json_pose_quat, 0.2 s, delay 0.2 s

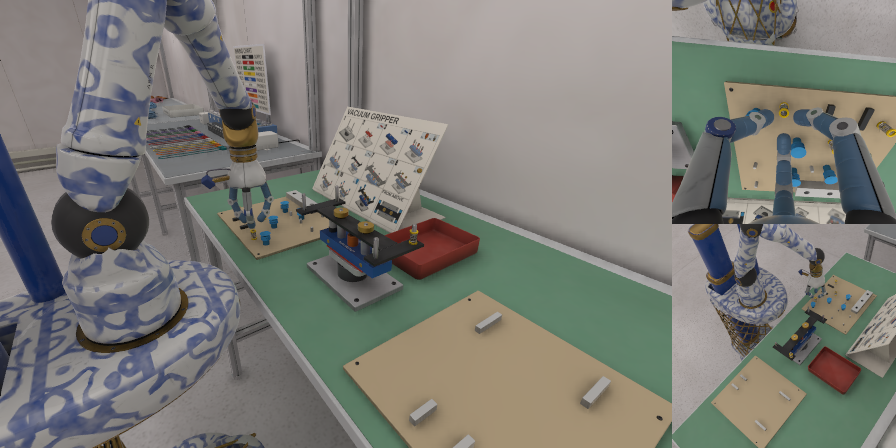R 340 204 913, 0 -1 -100, 43 90 -1, 27, tips 0 -22 146, 18 11 146, -18 11 146. Base. Camera 92 -544 1269, 49 75 -44, 83 -56 -1
{"arm": {"position": [0.340, 0.204, 0.913], "rotation": [0.001, -0.218, -0.976, 0.003], "gripper": 0.027, "thumb": [0.000, -0.022, 0.146], "index": [0.018, 0.011, 0.146], "middle": [-0.018, 0.011, 0.146]}, "base": [0.000, 0.000, 0.000]}

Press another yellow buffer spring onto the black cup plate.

{"arm": {"position": [0.340, 0.204, 0.909], "rotation": [0.001, -0.218, -0.976, 0.002]}}
